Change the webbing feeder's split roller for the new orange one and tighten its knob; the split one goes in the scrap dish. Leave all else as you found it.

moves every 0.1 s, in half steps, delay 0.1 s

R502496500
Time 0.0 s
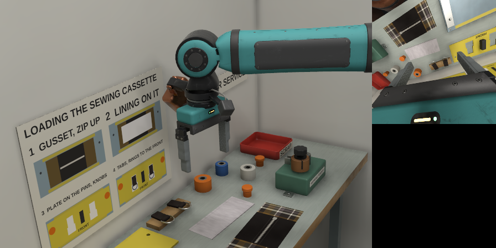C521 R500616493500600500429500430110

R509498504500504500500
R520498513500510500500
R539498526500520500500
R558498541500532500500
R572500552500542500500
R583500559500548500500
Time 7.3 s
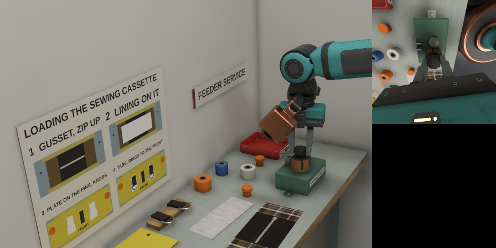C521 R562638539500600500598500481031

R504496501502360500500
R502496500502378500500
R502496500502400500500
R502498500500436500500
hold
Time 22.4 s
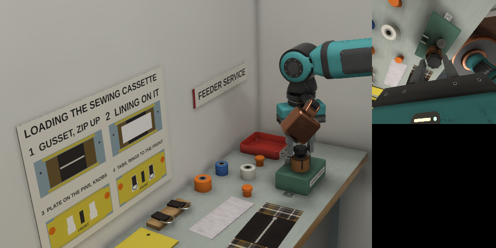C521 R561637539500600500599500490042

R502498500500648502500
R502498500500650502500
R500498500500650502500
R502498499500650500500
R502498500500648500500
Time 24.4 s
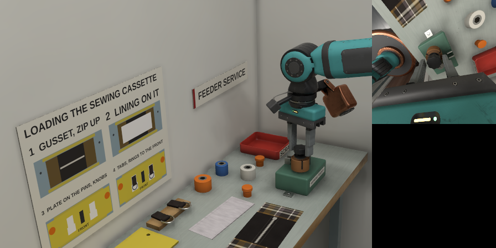C521 R562637539500600500456500590042

R502498499500646502500
R502498499500626502500
R502498499500600502500
R500498498500562500500
R500498498500528500460
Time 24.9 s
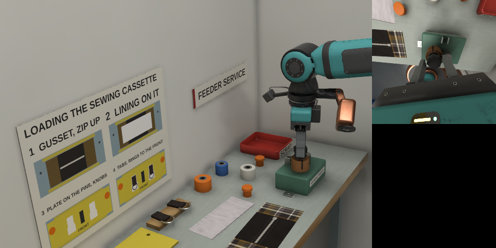C521 R562637539500600501536499593042

R500498498500490500460
R502496499500458500467
R502496499500418500500
R502496499500384500500
R502496499500362498500
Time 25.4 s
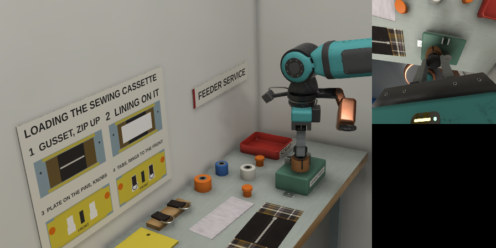C521 R562637539500600501506499600031

R500496498500352498500
R500496498500350498500
R500496498500350498500
R500496498500350498500
R500496498500350498500
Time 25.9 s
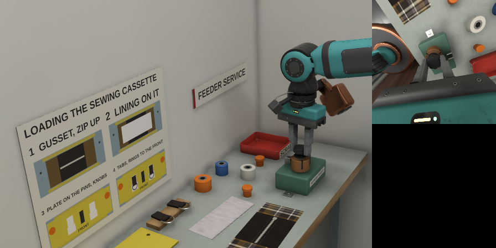C521 R562637539500600501418499557031

R500496498500350498500
R500496498500348498500
R500496498500348498500
R500496498500350498500
R500496498500350498500
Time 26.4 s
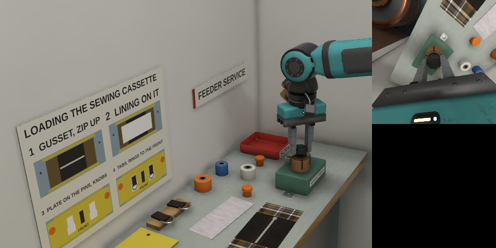C521 R562637539499600500409499458031

R500496498500352498500
R500496498502352499500
R500496498502352499500
R500496498502350499500
R500496498502350499500
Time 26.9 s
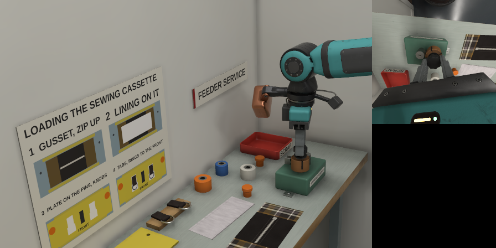C521 R561637539500600499490499401031

R500496498502350500500
R501496496502352500500
R501496496502352500500
R501496496502352500500
R501496496502352500500
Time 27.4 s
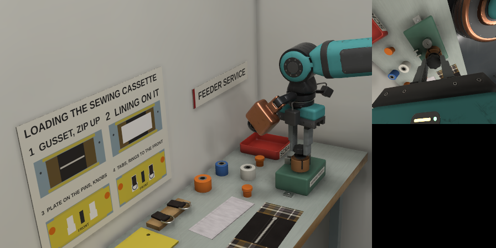C521 R562637539501600500580500441031

R501496496500352500500
R501496496500352500500
R501496496498354500500
R500496498498372500500
R500496498498396500500
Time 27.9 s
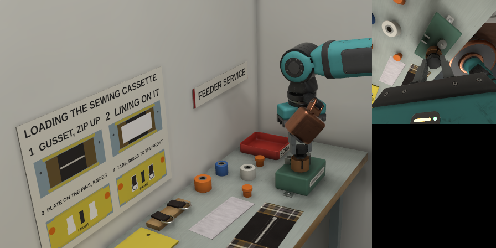C521 R562637539500600501593500537031

R500496498500434500500
R501496496500466500500
hold
hold
hold
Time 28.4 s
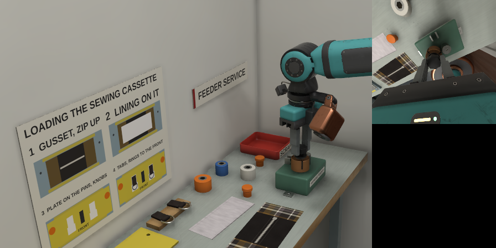C521 R562637539500600501579500562031

R500498498500500500500
hold
hold
hold
R500498498500500500500
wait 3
R500498498500504500511
R500498498500524500500
R500496498500548500500
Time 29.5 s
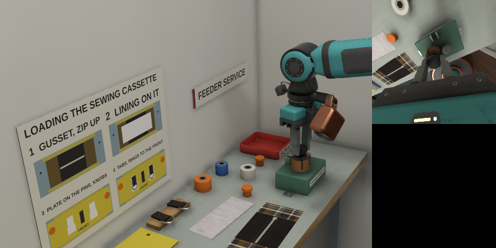C521 R562637539500600501578500562042

R500496498500584500500
R500496498500614502500
R500498498500636502500
R502498499500646502500
R502498499500650502500
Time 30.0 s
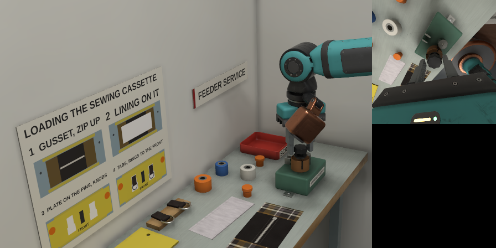C521 R561636539500600501600500500042

R502498500500650502500
R500498500500650502500
R500498500500648502500
R502498500500648502500
R502498500502648500500
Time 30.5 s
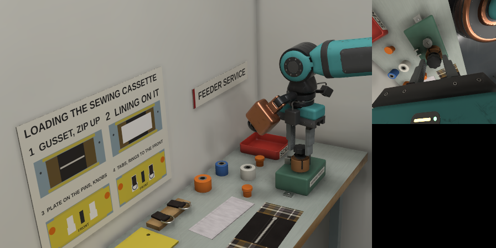C521 R561637539500600500551500414042

R502498500502650500500
R502498499502650500500
R502498499500650502500
R502498499500648502500
R502498499500648502500
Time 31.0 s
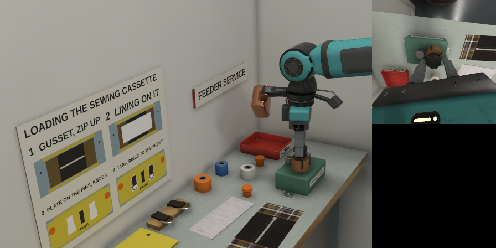C521 R561637539500600500451500413042

R502498499500648500500
R502498499500648500500
R502498499500650500500
R502498499500650500500
R502498499500650500500
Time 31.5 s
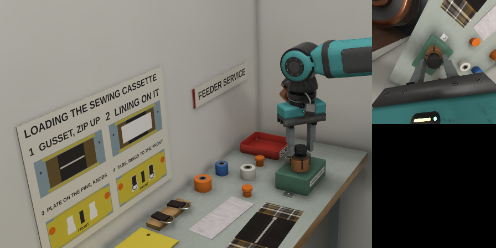C521 R562637539499600500400499497042

R502498499500648500500
R502498499500648500500
R502498499500648500500
R500498498500650500500
R500498498500650500500
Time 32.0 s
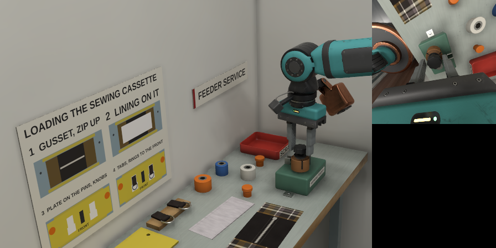C521 R562637539500600501447499585042

R500498498500646502500
R502498499500626502500
R502498499500598502500
R502498499498562500500
R500498498498528500460
